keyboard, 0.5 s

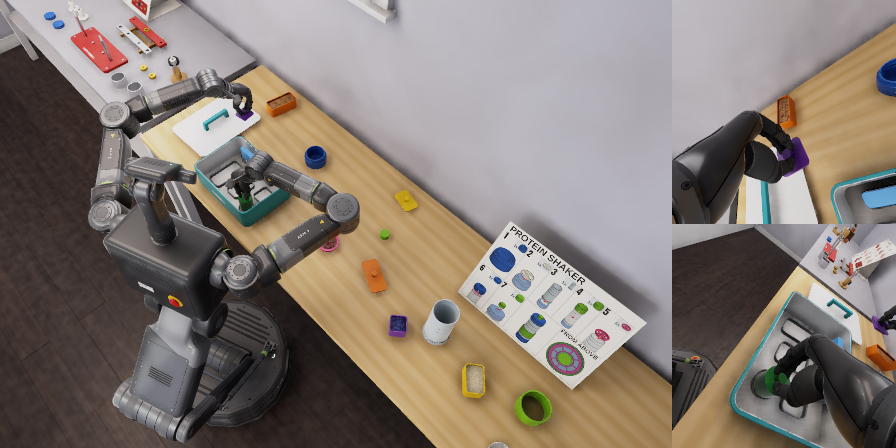R -310 1348 972, -1 99 -15, -68 11 73, 9, tips 15 33 124, 24 56 125, 6 58 125, -10 43 56, -22 42 51. L -331 1277 1300, -1 100 1, -61 0 -79, 10, tips 15 -33 124, 24 -57 126, 6 -58 126, -10 -42 56, -22 -42 51. Base. Camera 1435, 0 84 54, 100 0 0

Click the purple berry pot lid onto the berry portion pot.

R> f14 s7 i7 x9 thumb -1 0 -1 L> x10
